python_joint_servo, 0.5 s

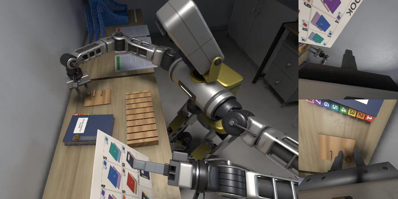R joints 107 56 -101 78 -81 95 -69, 500 -367 82, 0 0 -100, 100 2 0, 32. L joints 34 102 -16 132 -55 6 -80, 433 224 318, 78 -63 2, 25 34 90, 0. Torso joints 241. Base. Camera 470 391 728, -29 -61 -74, -88 47 -5
right.servo_j([1.861, 0.973, -1.763, 1.366, -1.417, 1.653, -1.205])
right.gripper.move(0.032)
left.servo_j([0.595, 1.780, -0.282, 2.296, -0.957, 0.102, -1.397])
left.gripper.move(0.000)
torso.move(0.241)
base.move(0.000, 0.000, 0.000)

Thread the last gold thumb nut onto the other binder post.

right.servo_j([1.871, 1.078, -1.771, 1.341, -1.444, 1.668, -2.434])
left.servo_j([0.593, 1.781, -0.278, 2.295, -0.957, 0.102, -1.396])
